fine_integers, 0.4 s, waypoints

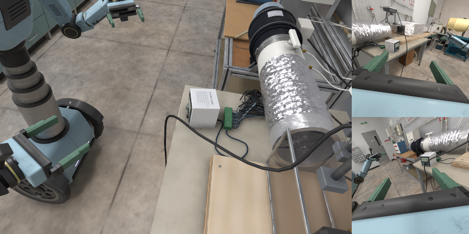R 454 -391 931, 46 88 -7, 88 -47 -6, 110. L 417 185 945, 52 -85 -7, -86 -51 -9, 110. Camera 737 -701 1391, -7 68 -73, 98 17 7
45351,-39110,93097,-16342,-9232,-14669,11000,41676,18471,94524,16402,-10203,16060,11000

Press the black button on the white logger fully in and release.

45353,-39128,93119,-16338,-9222,-14674,11000,41670,18469,90602,16411,-10200,16051,11000
